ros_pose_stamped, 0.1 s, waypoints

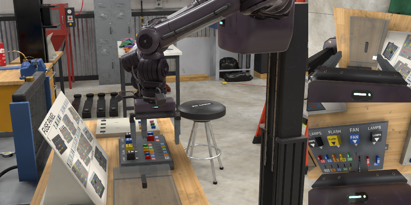R 441 -49 57, 0 0 -100, -12 -99 0, 4. L 475 316 163, 0 0 -100, 99 -12 0, 110. Base. Camera 697 1354 565, -20 -94 -26, -98 22 -3
right_pose: {position: {x: 0.4408, y: -0.0487, z: 0.0569}, orientation: {x: 0.998, y: -0.058, z: -0.002, w: 0.002}}
right_gripper: {position: 0.0041}
left_pose: {position: {x: 0.4754, y: 0.3160, z: 0.1626}, orientation: {x: -0.747, y: -0.665, z: 0.000, w: 0.001}}
left_gripper: {position: 0.1100}
base: {forward: 0.0000, left: 0.0000, turn_left: 0.000}

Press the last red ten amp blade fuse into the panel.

right_pose: {position: {x: 0.4432, y: -0.0357, z: 0.0442}, orientation: {x: 0.998, y: -0.060, z: -0.001, w: 0.000}}
right_gripper: {position: 0.0002}
left_pose: {position: {x: 0.4756, y: 0.3152, z: 0.1630}, orientation: {x: -0.744, y: -0.668, z: 0.000, w: 0.001}}
